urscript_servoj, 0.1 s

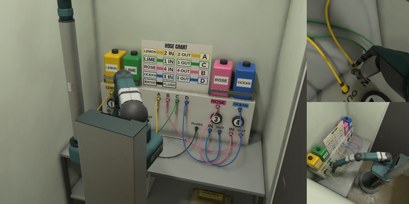R joints -38 82 52 24 -82, 628 405 75, 55 -33 -77, -23 83 -52, 2, tips 15 34 124, 17 58 126, 7 45 63. Torso joints 820. Base. Camera -816 -519 1072, 80 39 -45, 45 -89 1
servoj([-0.6643, 1.4249, 0.9013, 0.4235, -1.4363])
rq_move(249)
set_thumb([0.015, 0.034, 0.124])
set_index([0.017, 0.058, 0.126])
set_middle([0.007, 0.045, 0.063])
set_torso([0.820])
set_base([0.000, 0.000, 0.0000])

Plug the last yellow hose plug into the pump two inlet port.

servoj([-0.6623, 1.4404, 0.8684, 0.4403, -1.4385])
rq_move(255)
set_thumb([0.019, 0.059, 0.114])
set_index([0.020, 0.033, 0.114])
set_middle([0.006, 0.045, 0.063])
set_base([0.000, 0.000, -0.0006])
